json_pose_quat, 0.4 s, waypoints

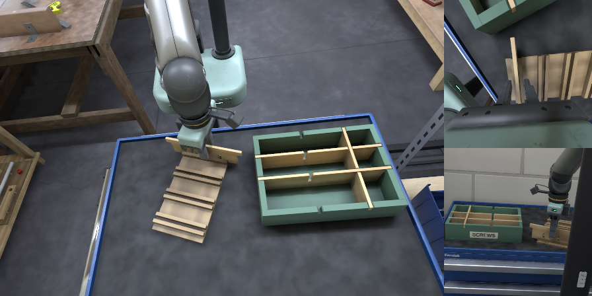R 426 96 46, 0 0 -100, 94 -34 0, 26. Camera 790 181 596, -55 -7 -83, 5 99 -12
{"arm": {"position": [0.426, 0.096, 0.046], "rotation": [0.002, -0.818, -0.575, 0.000], "gripper": 0.026}}

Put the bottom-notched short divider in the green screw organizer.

{"arm": {"position": [0.426, 0.096, 0.047], "rotation": [0.001, -0.818, -0.576, -0.001], "gripper": 0.000}}
